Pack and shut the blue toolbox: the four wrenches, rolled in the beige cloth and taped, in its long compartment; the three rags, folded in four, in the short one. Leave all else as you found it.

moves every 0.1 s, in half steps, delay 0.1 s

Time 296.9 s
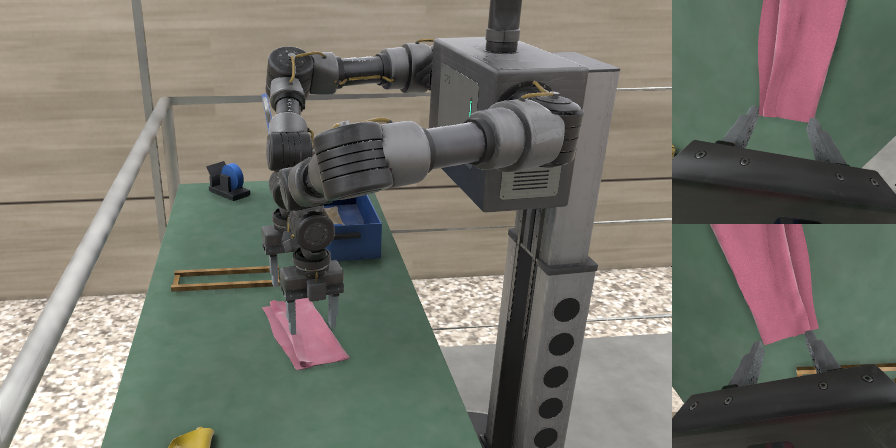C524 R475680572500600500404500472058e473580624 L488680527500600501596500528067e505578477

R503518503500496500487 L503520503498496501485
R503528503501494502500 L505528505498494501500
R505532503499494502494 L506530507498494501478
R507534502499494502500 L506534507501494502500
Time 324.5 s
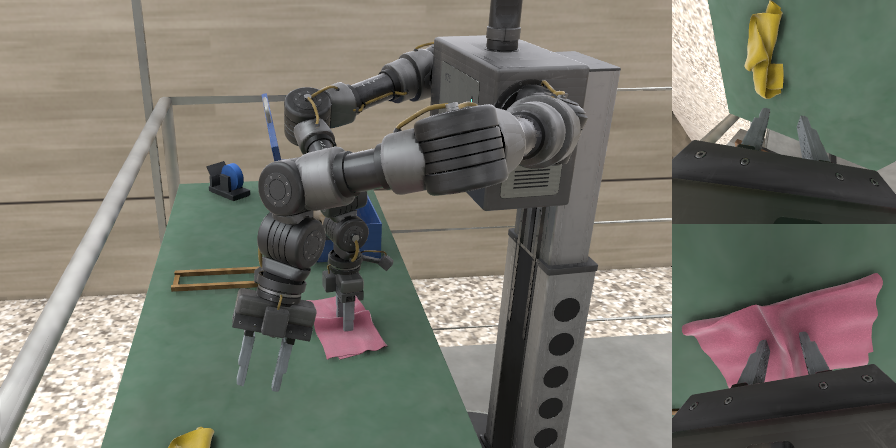C524 R504696556500600500526500404041e484598605 L471653448477593470596526507040e537564446

R501504502500500500497
hold
hold
R500504500500500500494
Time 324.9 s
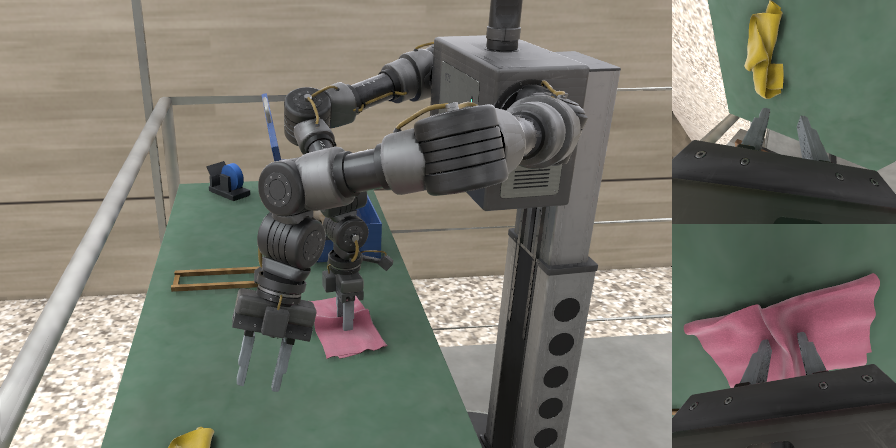C524 R504696556500600500526500404038e483598605 L471653448477593470596526507040e537564446

hold
hold
hold
R500504500500500500492
hold
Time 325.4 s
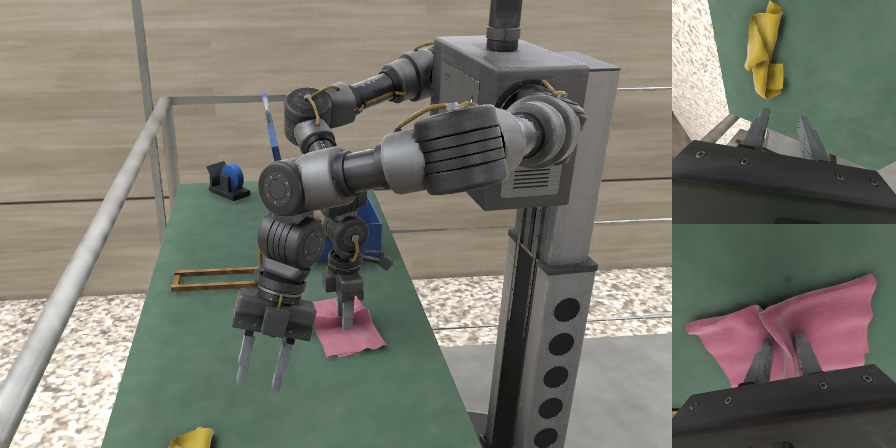C524 R504696556500600500526500404032e484598605 L471653448477593470596526507040e537564446

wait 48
R501504502500500500492
hold
hold
hold
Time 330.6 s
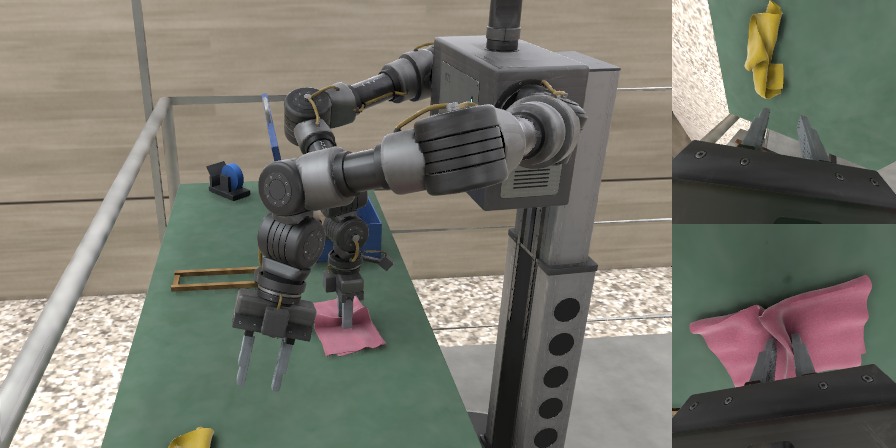C524 R504696556500600500527500404016e484598605 L471653448477593470596526507040e537564446

R500504500500500500494
hold
R500504500500500500496
hold
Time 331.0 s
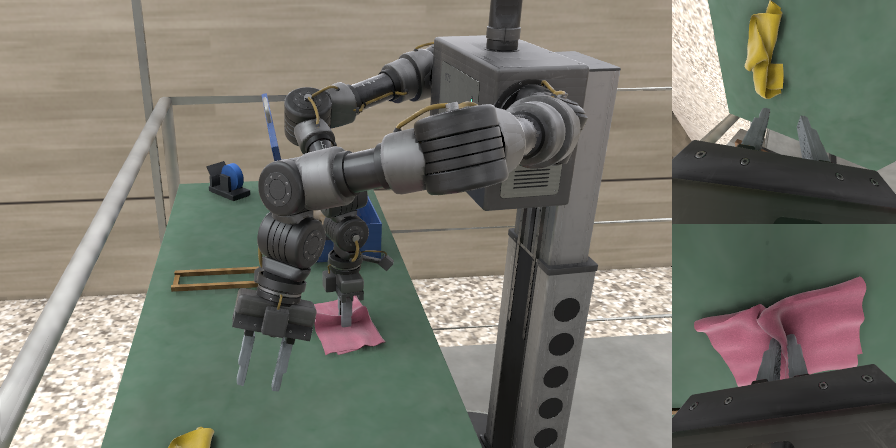C524 R504696556500600500527500404006e484598605 L471653448477593470596526507040e537564446

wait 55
R501500502
R501496502
R500490500500500500495
R500486500
